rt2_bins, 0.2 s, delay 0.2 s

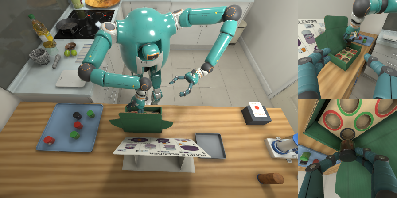R 503 -202 130, 27 -42 -86, 83 55 -1, 35, tips 0 -26 145, 12 26 146, -12 26 146. L 429 95 219, 30 -93 -21, -95 -30 1, 84, tips 0 51 145, 12 -50 146, -12 -50 147. Base. Camera 872 -180 882, -52 12 -85, 24 97 -1

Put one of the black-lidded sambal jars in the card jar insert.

0 128 127 110 128 128 128 214 128 128 128 128 128 128 128 128 128 128 128 128 128 128 128 86 128 128 128 128 128 128 128 128 128 128 128 128
